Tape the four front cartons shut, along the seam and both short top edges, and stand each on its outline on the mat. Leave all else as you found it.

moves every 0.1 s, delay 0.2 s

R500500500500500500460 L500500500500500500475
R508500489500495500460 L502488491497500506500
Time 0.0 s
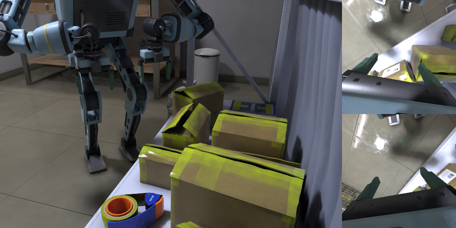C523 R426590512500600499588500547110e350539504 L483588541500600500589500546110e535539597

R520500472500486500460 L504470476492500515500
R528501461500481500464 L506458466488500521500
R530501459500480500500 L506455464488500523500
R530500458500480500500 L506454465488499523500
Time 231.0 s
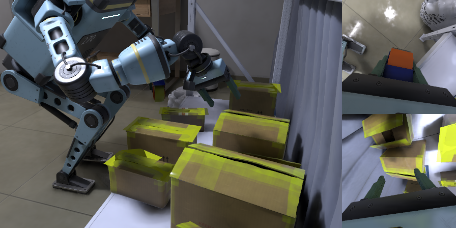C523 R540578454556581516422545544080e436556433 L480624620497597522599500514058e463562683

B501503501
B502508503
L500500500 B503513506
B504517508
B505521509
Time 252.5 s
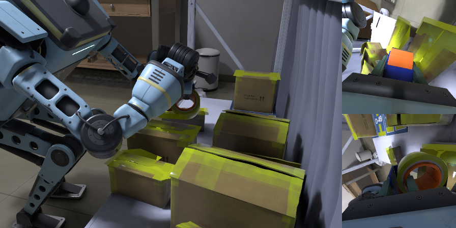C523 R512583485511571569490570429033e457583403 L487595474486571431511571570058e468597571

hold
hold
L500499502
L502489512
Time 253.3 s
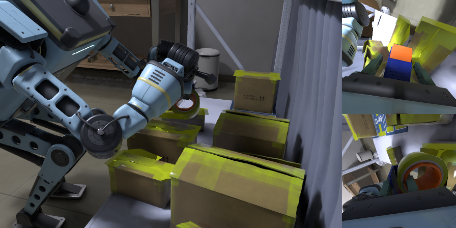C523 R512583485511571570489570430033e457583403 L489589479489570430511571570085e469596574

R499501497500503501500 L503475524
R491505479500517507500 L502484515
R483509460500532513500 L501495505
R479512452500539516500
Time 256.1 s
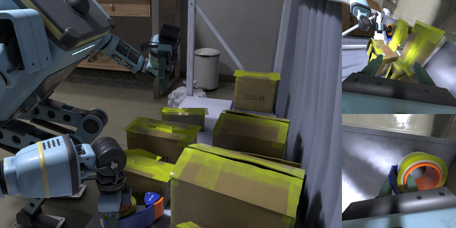C523 R462643390500600500496500600033e392579360 L490578490489571430511571570085e472589582

hold
hold
R500500500500500500500
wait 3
R500500500500500500521
hold
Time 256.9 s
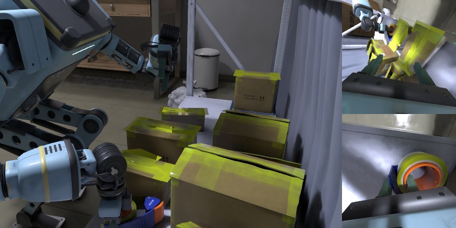C523 R462645390500600500496500600033e391581361 L490578490489571430511571570085e472589582

hold
hold
hold
hold
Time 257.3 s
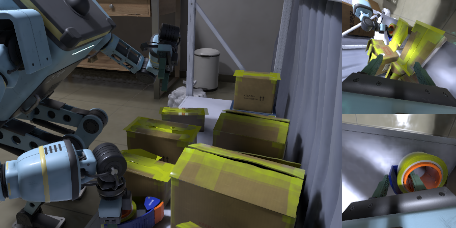C523 R462645390500600500496500600054e391581361 L490578490489571430511571570085e472589582

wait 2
R500495501
R500482501
R501470499
R500466499
R500466500501500500500
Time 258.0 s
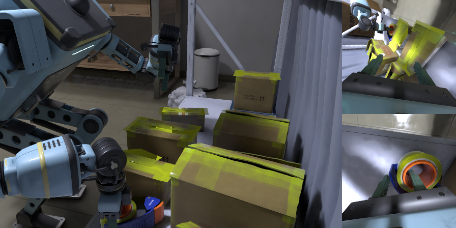C523 R462640390500600499496501600054e392579360 L490578490489571430511571570085e472589582

R500466500
R500472500
R501485500
R500496500
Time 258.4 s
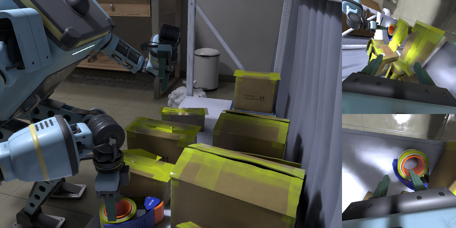C523 R462625390500600500496500600054e392573357 L490578490489571430511571570085e472589582

hold
hold
R512493523501503492460 L505511502505497492460
R524486545503506485460 L509521504510494485460
R528483553504508482460 L510524506512493482460
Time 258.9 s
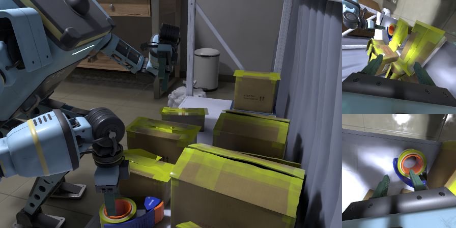C523 R462623390500600500496500600054e393571356 L490578490489571430511571570085e472589582

R527482553503508482461 L511524506512492481460
R527482553503508482500 L511524505512492481460
R528482553504508482500 L511524506512493482469
R527482552504507482500 L510523506513493482500
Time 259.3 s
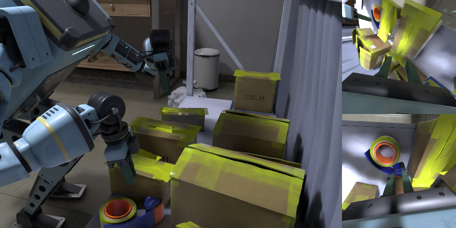C523 R473616411525597503506496600011e401584364 L495587492515580443519554582032e472589584

R526481552503507482500 L510523507513492482500
R526481551503508482500 L511521506512493481500
R524482547503507483500 L510519506511494482500
R515488530502504489500 L506512504507496489500
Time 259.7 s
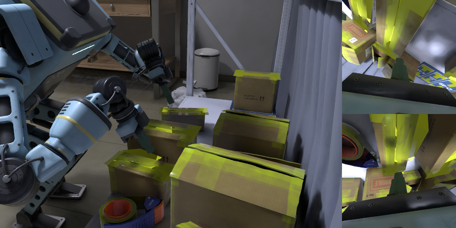C523 R485608434551586503516487598000e414598380 L499598495544581461522532592000e471591583

hold
R500500500500500499500
hold
hold
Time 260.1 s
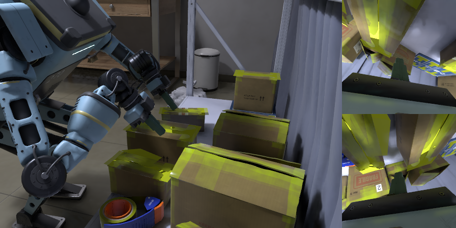C523 R492603447565576502520481596000e422604392 L502603497559576473520519596000e469592582

hold
hold
L499500499
hold
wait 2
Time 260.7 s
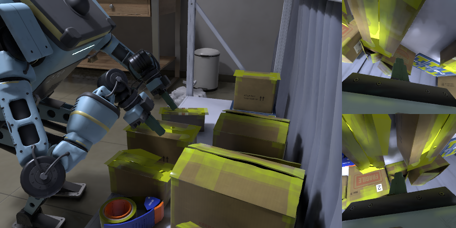C523 R492603447565576502520481596000e422604392 L502603496559576472520519596000e469592582

B500502498
B498507494
B497515488
B495522482
B494527478
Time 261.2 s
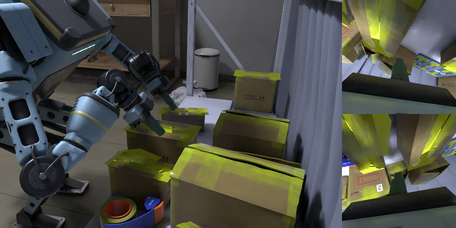C523 R491603447565576501521481596000e421604393 L502603496558576472521519596000e470592582

B494530475
B494532474
B494531475
B495527478
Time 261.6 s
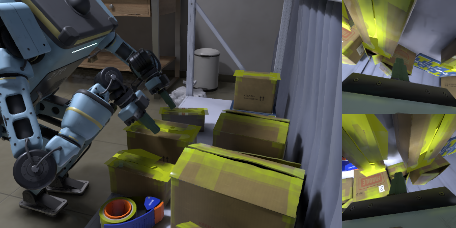C523 R487603450565576497527481594000e413604401 L501603499557576468527519594000e475592587

B496522481
B497516486
B498508493
hold
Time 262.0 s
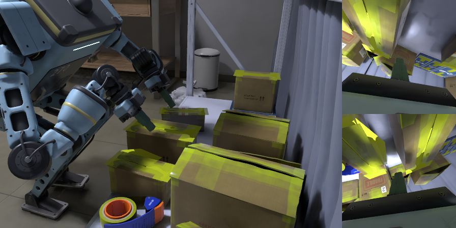C523 R483603455565576492533481592000e406604410 L500603502554576464534519592000e480592592

hold
hold
hold
hold
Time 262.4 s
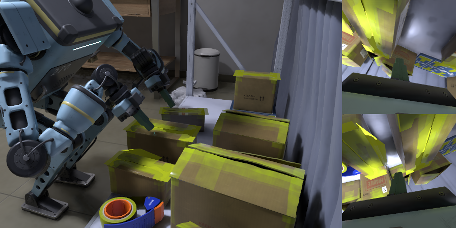C523 R482603455565576492534481592000e405604412 L500603503554576464535519592000e481592592

R503517505 L499517493
R506534510 L499534488
R505538509 L499538490
R503532505e487505503 L499532494e491508503
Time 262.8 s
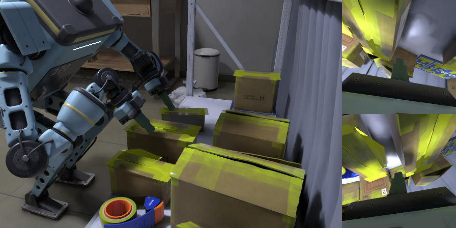C523 R483608457565576492534481592000e404604412 L500608500554576464535519592000e480594592

R502523505e493503502 L498522495e495504501
R502512506e499502504 L498512494
R502505508500500500500 L496505492
R503501508 L496501492
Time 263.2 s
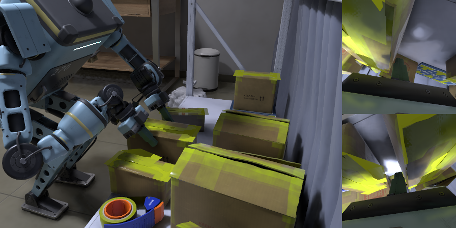C523 R485620460565576492534481592000e398607415 L499620497554576464535519592000e476598592

R502499506 L498500495
hold
hold
hold
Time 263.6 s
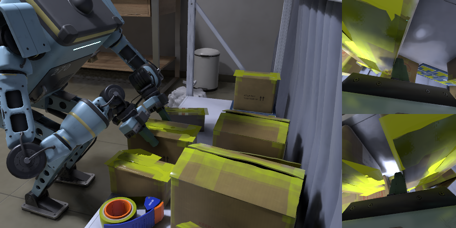C523 R486621461564576490535482592000e400608417 L499621496554576464534519592000e475599590

hold
R502488505 L499489496
R503476505 L500476497
R506467505 L502467497
R509464505e528494506 L505464496e515488489
R511462505e532491506 L507462496e517485489
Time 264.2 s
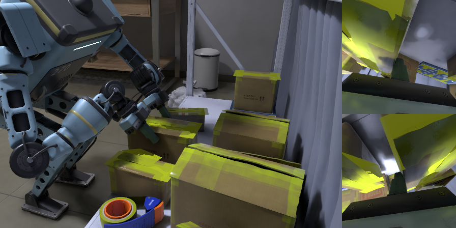C523 R486616461564576490535482592000e402608417 L499616496554576465534518592000e477598588

R511461506e533490508 L508462497
R511461506 L508462497
R510464506 L507464496
R507477505 L503477496
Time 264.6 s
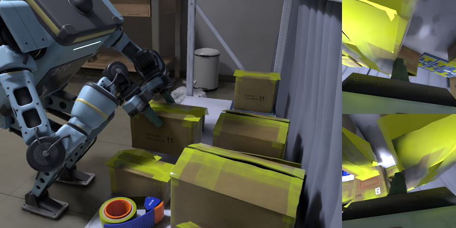C523 R490601461564576490536482592000e415604420 L503601496554576465534518592000e483592585

hold
L498498496
hold
hold
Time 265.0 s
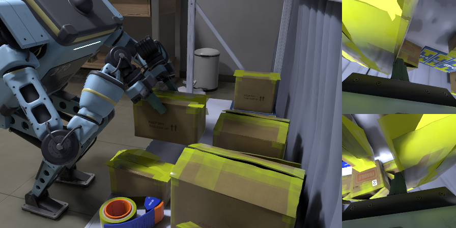C523 R492591462564576490536482592000e423601422 L506591496554576465534518592000e487588581

B501500501
B501502503
B502504504
B502505506
B503505507
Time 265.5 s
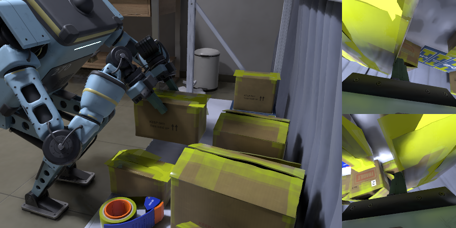C523 R493591463564576491535482592000e424601422 L506591498555576465534518592000e487588582

B504506508
B505508509
B505509511
B505509511
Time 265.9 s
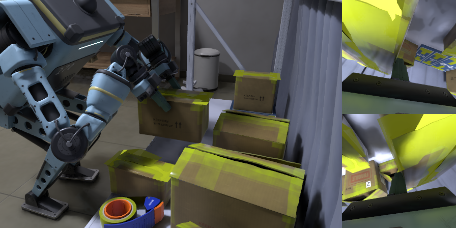C523 R497591467564576492533482593000e428601425 L509591503555576466532518593000e488588586

B504509511
B504508511
B505508511
B505508510
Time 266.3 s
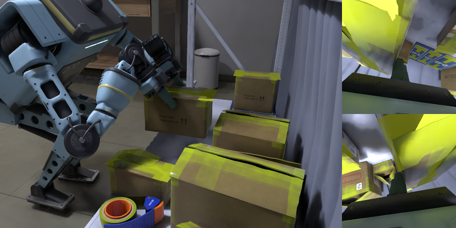C523 R502591475564576494530482594000e434601431 L513591511556576468529518594000e489588594

B504507509
B503506508
B503505506
B502504505
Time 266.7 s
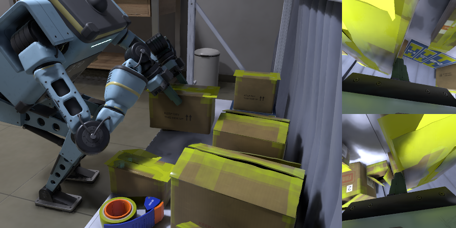C523 R506591482565576496527482595000e440601436 L516591518557576470526518595000e490588600

B501503503
hold
B501501501
B501501502
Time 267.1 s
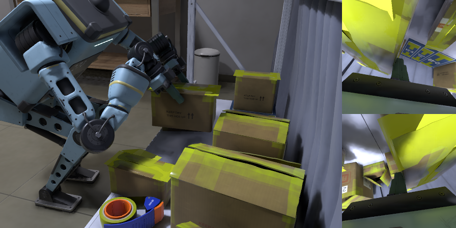C523 R508591485565576497526482595000e443601438 L518591521558576471524518595000e490588603

B502503504
B503504506
B503506507
B504507508
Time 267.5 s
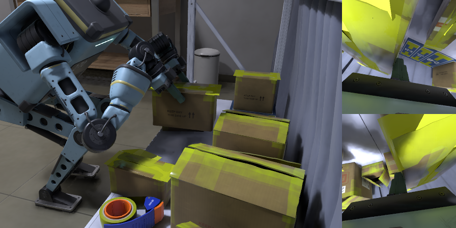C523 R509591487565576498525482595000e444601439 L519591523558576471524518595000e490588605

R500498505 B504508509
B504508510
B505508511
B505509511
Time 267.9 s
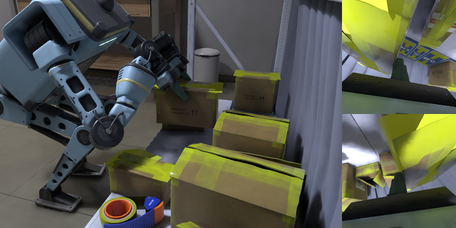C523 R513591493565576499522482596000e449601443 L521591529559576473521518596000e491588610

B505509511
B504508511
B504507510
B504507509
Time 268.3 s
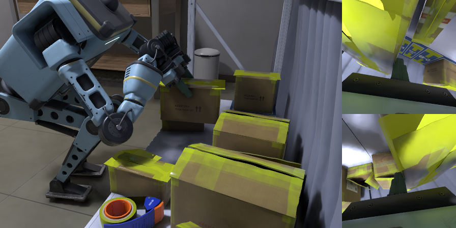C523 R517591501565576501519482597000e455601449 L524591538560576475518518597000e491588617

B504506507
B503505506
B502504505
hold
